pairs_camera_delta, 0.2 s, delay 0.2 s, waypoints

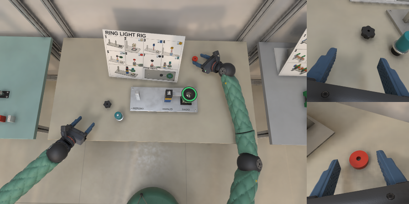R 279 -266 1183, -59 -45 66, 72 -67 18, 62. L -357 107 1013, 36 -58 73, 90 42 -11, 70. Base. Camera 1106, 1 -25 -97

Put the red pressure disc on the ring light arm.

R: position x=-13 y=-10 z=+16 rotation rx=-0.1 ry=-0.1 rz=-0.2 | L: position x=+0 y=+1 z=-1 rotation rx=+0.1 ry=-0.1 rz=-0.1 | base forward=+0 left=+0 turn_left=+0.0
